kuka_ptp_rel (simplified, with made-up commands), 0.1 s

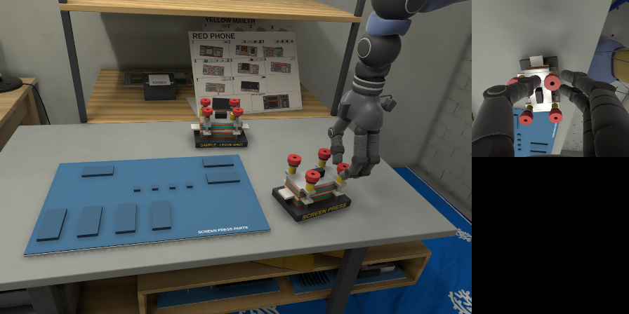R joints 125 56 -129 137 -71 6 5, 529 -322 120, 0 0 -100, -94 34 -1, 35, tips 0 -29 176, 15 28 178, -15 28 178. Torso joints 634. Base. Camera 170 296 522, 66 -54 -52, -60 -80 7

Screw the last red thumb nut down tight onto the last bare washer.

PTP_REL {A1 -0.08, A2 -0.10, A3 0.09, A4 0.01, A5 -0.07, A6 -0.07, A7 -7.50}
GRIP(35.3)
